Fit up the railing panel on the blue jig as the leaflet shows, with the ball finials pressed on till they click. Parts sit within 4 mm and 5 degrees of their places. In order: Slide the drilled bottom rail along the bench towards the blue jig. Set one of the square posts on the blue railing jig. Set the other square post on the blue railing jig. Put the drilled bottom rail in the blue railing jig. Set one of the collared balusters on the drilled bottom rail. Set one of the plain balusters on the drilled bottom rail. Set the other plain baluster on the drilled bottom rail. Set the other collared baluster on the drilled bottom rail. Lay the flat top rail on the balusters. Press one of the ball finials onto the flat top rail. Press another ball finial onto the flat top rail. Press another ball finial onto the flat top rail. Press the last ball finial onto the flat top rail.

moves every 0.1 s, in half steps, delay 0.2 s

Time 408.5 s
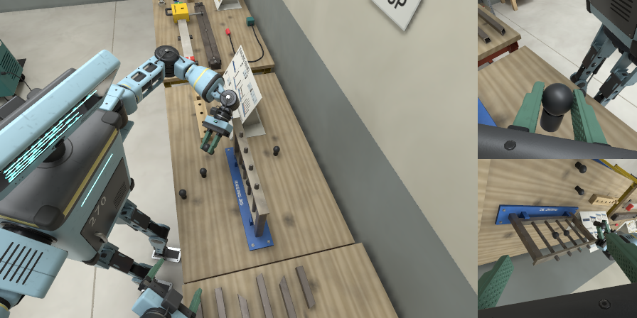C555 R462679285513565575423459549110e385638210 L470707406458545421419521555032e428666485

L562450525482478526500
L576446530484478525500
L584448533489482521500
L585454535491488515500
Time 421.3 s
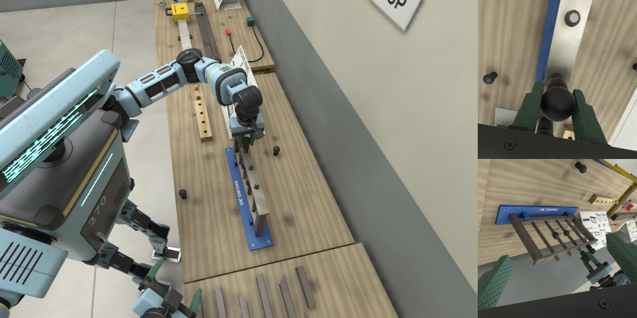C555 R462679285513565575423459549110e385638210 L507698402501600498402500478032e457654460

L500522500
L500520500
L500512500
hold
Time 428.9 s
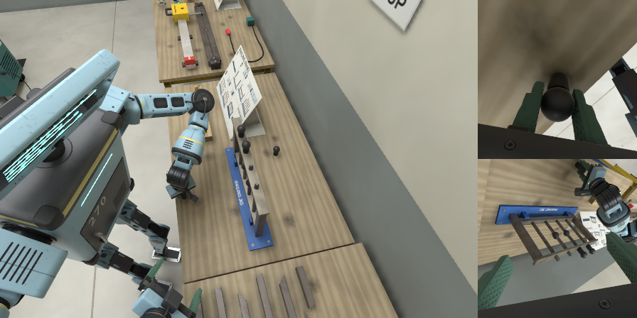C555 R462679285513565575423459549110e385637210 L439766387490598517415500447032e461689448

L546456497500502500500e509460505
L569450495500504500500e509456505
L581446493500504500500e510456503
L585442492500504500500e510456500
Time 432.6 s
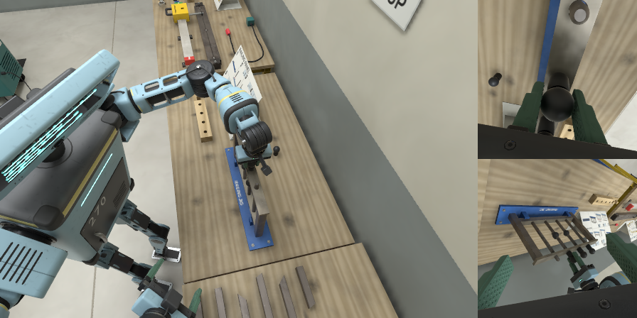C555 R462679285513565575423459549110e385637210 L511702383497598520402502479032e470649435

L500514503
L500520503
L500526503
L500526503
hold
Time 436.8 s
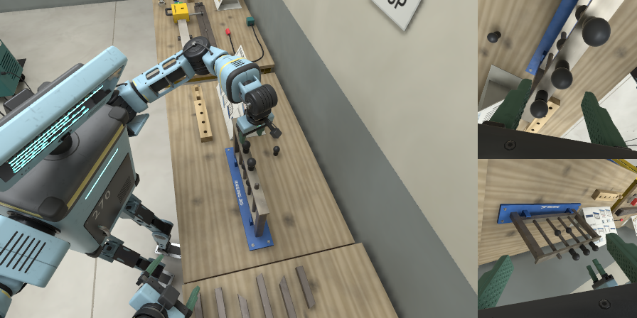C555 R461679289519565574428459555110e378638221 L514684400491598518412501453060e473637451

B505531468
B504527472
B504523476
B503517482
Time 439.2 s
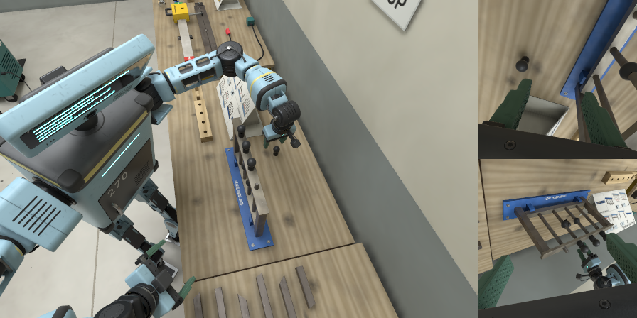C555 R460679294529565570436459564110e369638238 L537718419493598519406500465060e493652467

L525578562500498500500
L525578562
L525576559
L523572556
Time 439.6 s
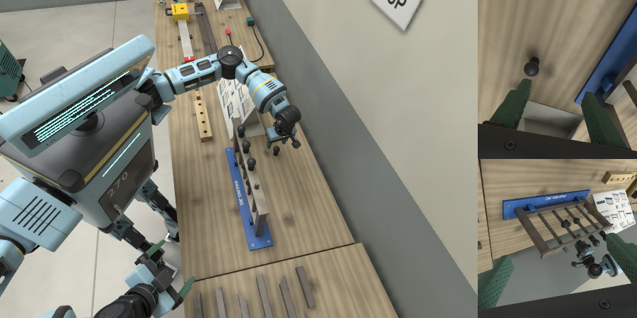C555 R460679294529565570436459564110e368638238 L542735432493598519407500465060e491660471

L521568550500500500500
L515554536
L510536523
L506518511
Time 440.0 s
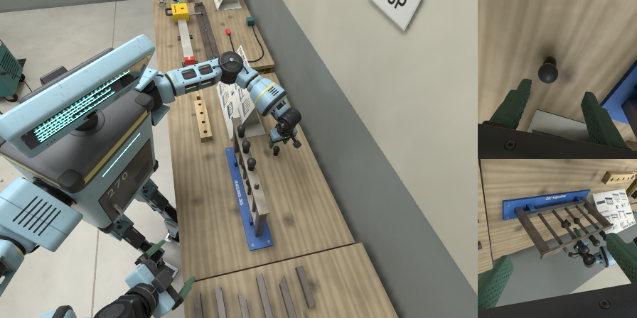C555 R460679294529565570436459564110e369638238 L547750443492598519407500464060e491667471

hold
hold
hold
hold
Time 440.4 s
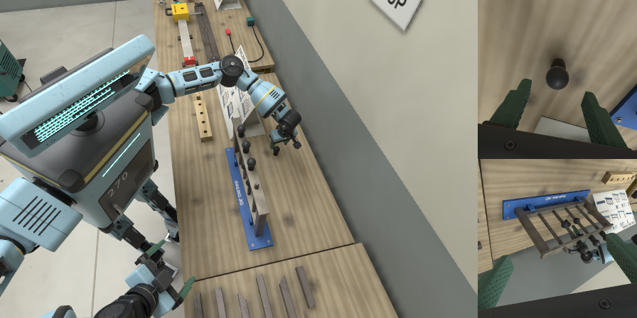C555 R460679294529565570436459564110e369638238 L547752444493598519406500465060e492668470

L498518504e502500493
L498538507e503510490
L496552508
L495560509
L497550510
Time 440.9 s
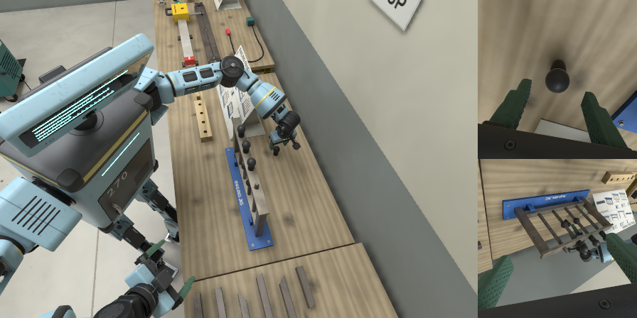C555 R460679294529565570436459564110e369637238 L547758445493598519407500464060e492670469

L498538507
L498518504
L498506501
hold
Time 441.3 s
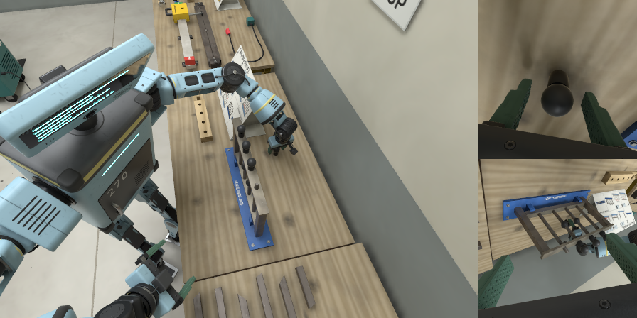C555 R460679294529565570436459564110e369637238 L546768447492598519406500465060e492674467

hold
hold
L500500500500500500460
L500500500500500500460
L500500500500500500460
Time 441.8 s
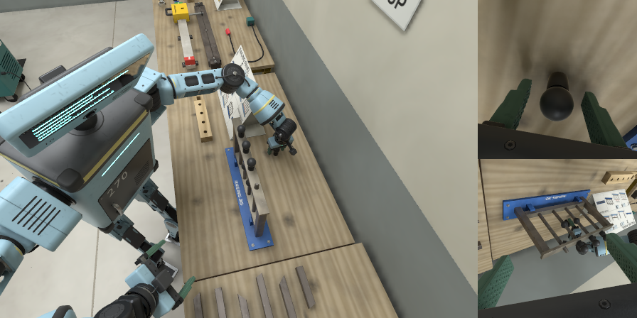C555 R460679294529565570436459564110e369637238 L546768447493598519406500465046e492674467

L500500500500500500461
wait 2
L500496500
L501484494
L500468487
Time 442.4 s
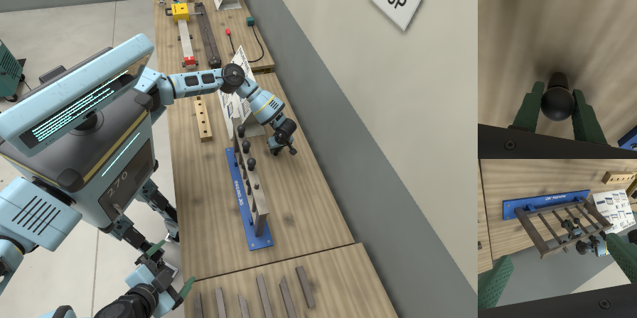C555 R460679294529565570436459564110e369637238 L546768447493598519406500465032e492674468

L499458463
L498452438
L498446423
L498438416
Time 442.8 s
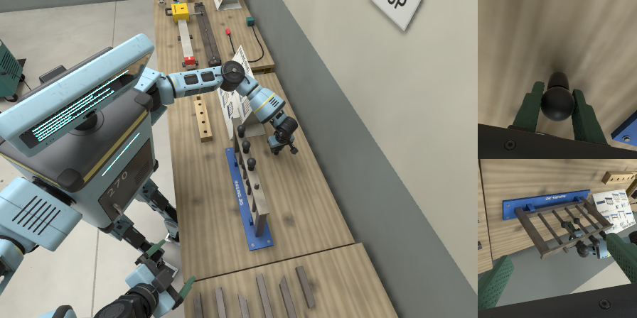C555 R460679294529565570436459564110e369637238 L546761441493598519406500465032e493671467

L499436414
L501436416e519468452
L500434419
L497430421
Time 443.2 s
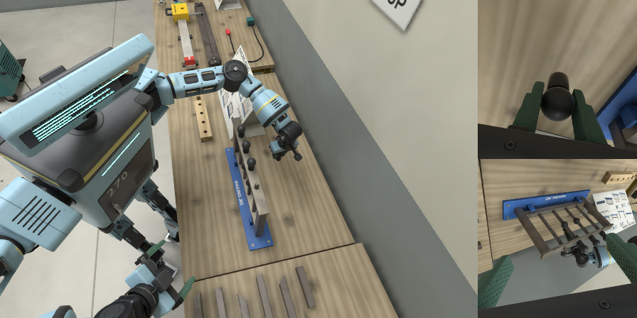C555 R460679294529565570436459564110e369637238 L546745421493598519406500465032e497665458

L494428421
L491428423
L485426425
L478426426
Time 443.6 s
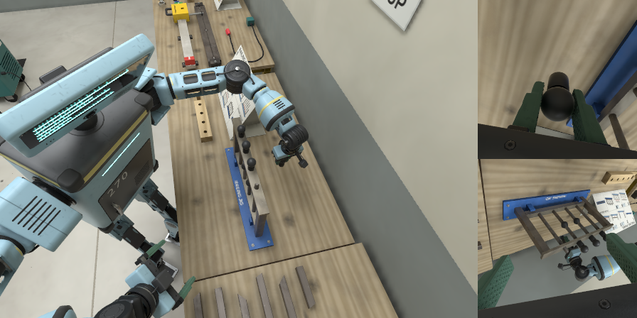C555 R460679294529565570436459564110e369637238 L545732405493598519406500465032e499658448

L470426429
L463428433501500502500
L456430433
L450434435
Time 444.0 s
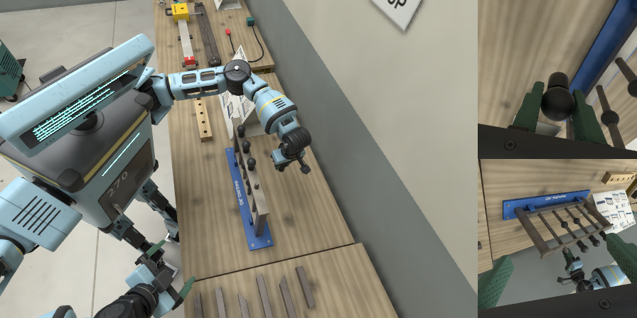C555 R460679294529565570436459564110e369637238 L539714388493598519407500464032e500651440

L444438437e494460466
L438440439
L436446443
L438452447500500500500
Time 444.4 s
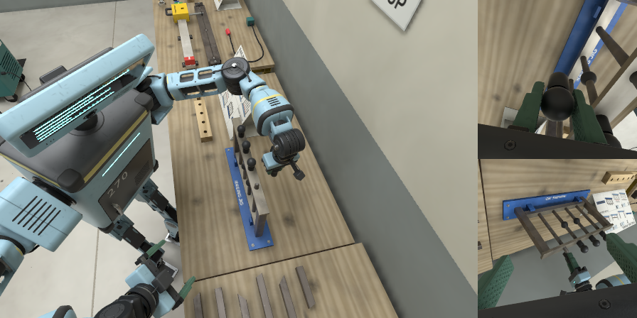C555 R460679294529565570436458564110e369638238 L527700374492598520407500464032e498643432

L451468460
L466482473
L485492487
L495498496
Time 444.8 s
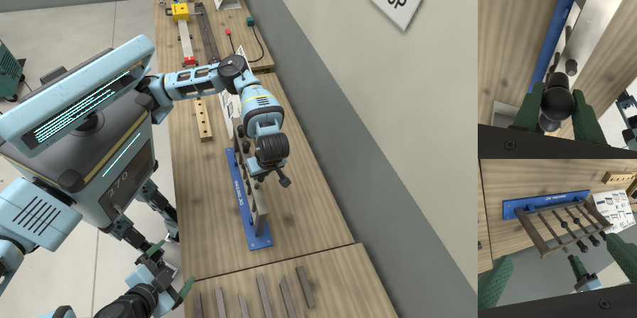C555 R460679294529565570436459564110e369638238 L517692365493598520406500465032e497638427

L500500500
hold
L500502500
L500512500499500498500
L502524499497500500500
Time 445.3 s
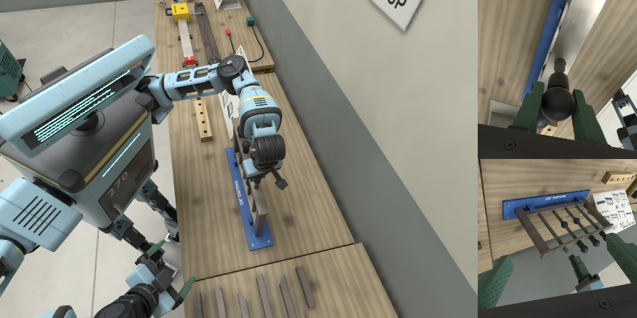C555 R460679294529565570436459564110e369638238 L515692364492598519407500464032e497638426

L502526499
L500524500
L500522500
L500522500
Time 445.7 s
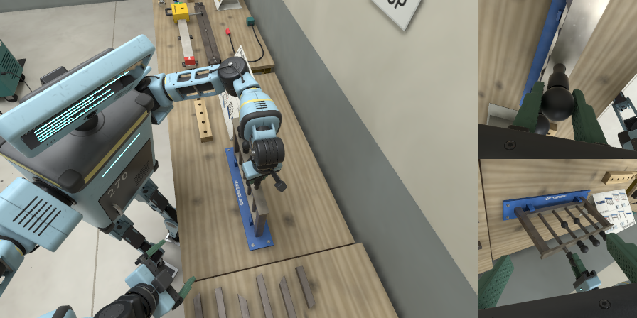C555 R460679294529565570436459564110e369638238 L515697364493598518407500465032e498641427

L500520500
L500520500
L500512500
hold
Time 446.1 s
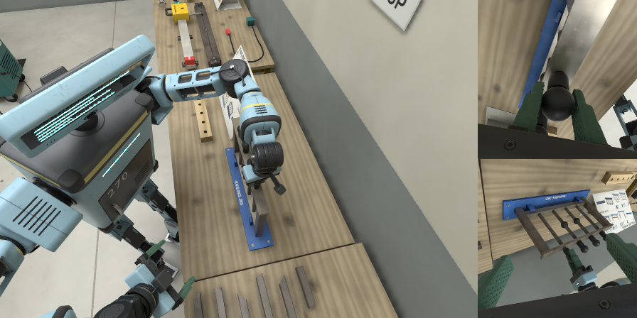C555 R460679294529565570436459564110e369638238 L516702364493598518407500465032e498643427

hold
L500508500
L498514501
L498520501
L500524503500500500500
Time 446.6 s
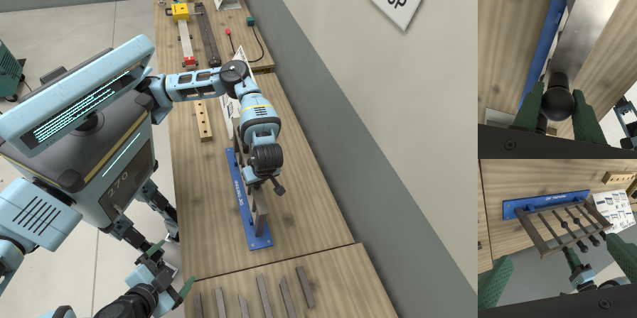C555 R460679294529565570436459564110e369638238 L515702364493598518407500464032e498643427

L501524502
hold
L500518503
L500510503
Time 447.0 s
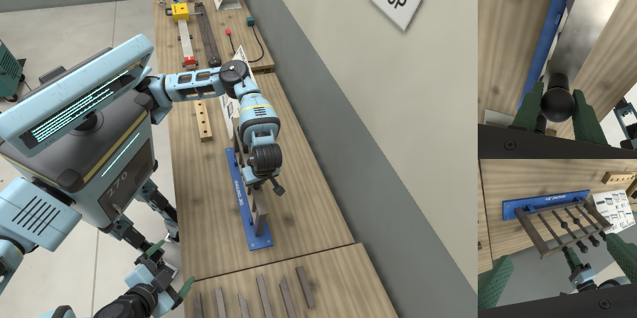C555 R460679294529565571436458564110e369638238 L515703363493598518407500464032e499644427

L501504502
L501500502
L501498502
hold
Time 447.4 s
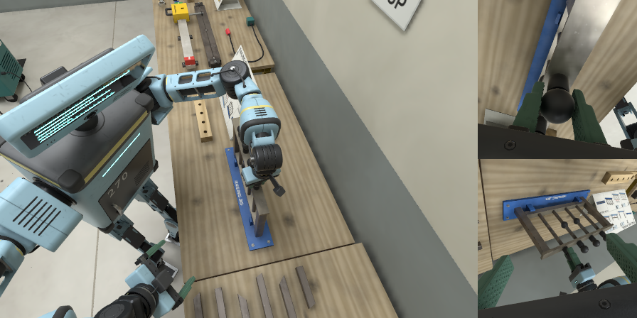C555 R460679294529565570436459564110e369638238 L515703363493598518407500464032e499644427

hold
hold
L500498500500500500531
hold
L500500500
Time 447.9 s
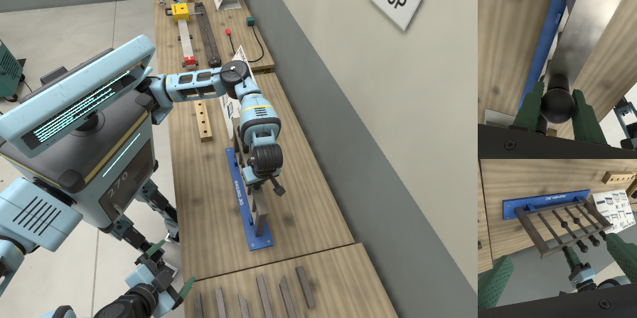C555 R460679294529565570436459564110e368638238 L515703364493598518407499464038e499644427

hold
L500500500
L502484496
L501464492
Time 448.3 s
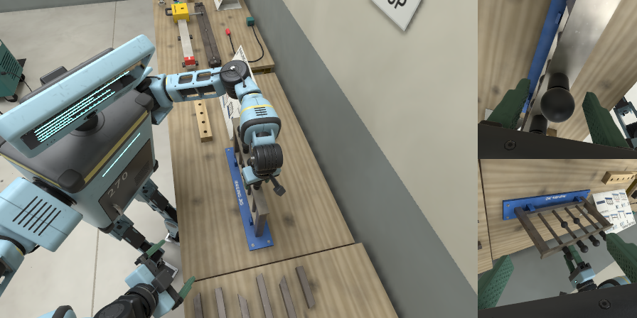C555 R460679294529565570436459564110e368638238 L516702364493598518407500464063e499644427

L492448486e489468483
L480440480
L453444476502500499500
L428460475
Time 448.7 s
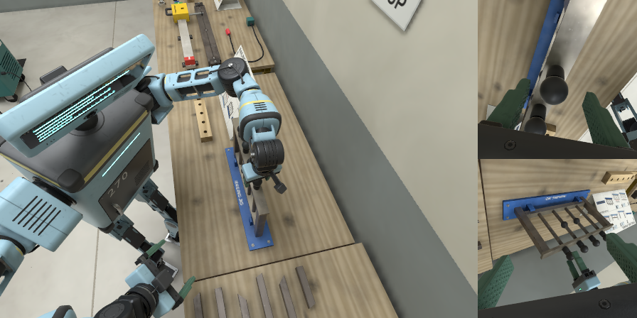C555 R460679294529565570436459564110e368637238 L513690360493598518407500464063e496638425

L416472477
L410482479501500502500
L413494482
L419500484
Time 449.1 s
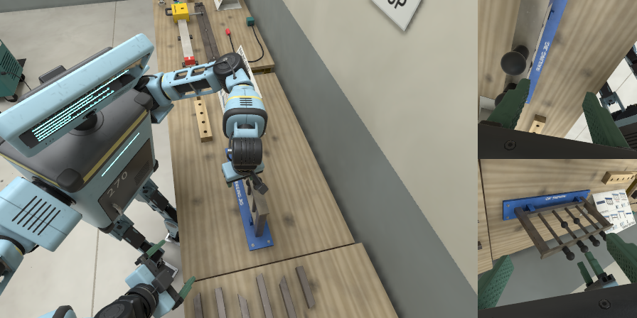C555 R460679294529565570436459564110e369637238 L496685355493598519407500465063e494633421

L440502488
L461502492
L480502498
hold
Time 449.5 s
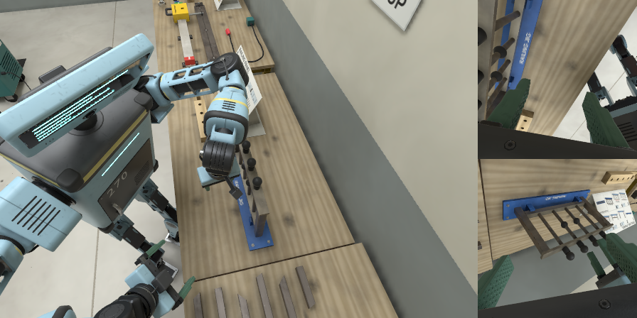C555 R460679294529565570436459564110e369637238 L483685353493598519407500464063e493631418

hold
hold
hold
hold
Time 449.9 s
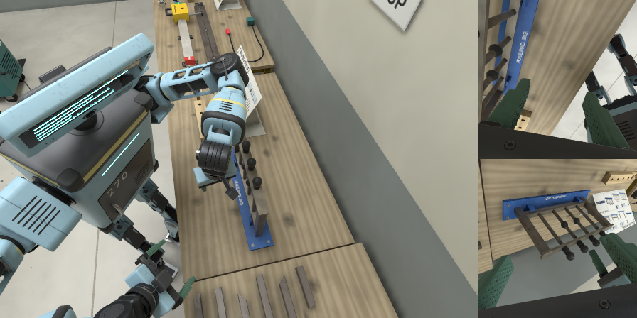C555 R460679294529565570436459564110e369637238 L482685353493598519407500464063e493631418

hold
hold
hold
hold
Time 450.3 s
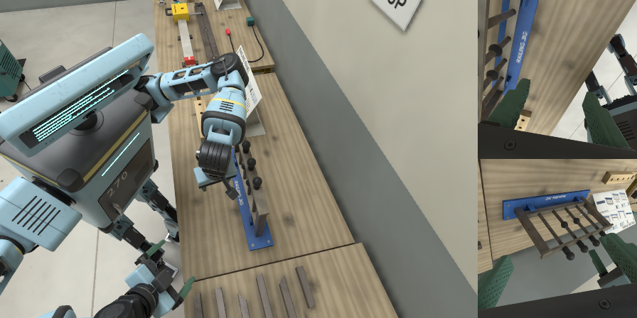C555 R460679294529565570436459564110e369637238 L482685353493598519407500464063e493631418

hold
hold
hold
hold
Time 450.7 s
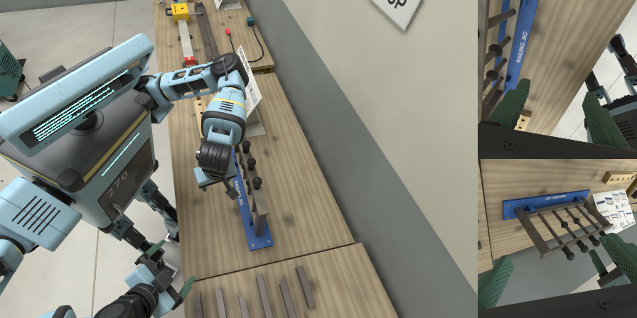C555 R460679294529565570436459564110e369637238 L482685353493598519407500464063e493631418

done
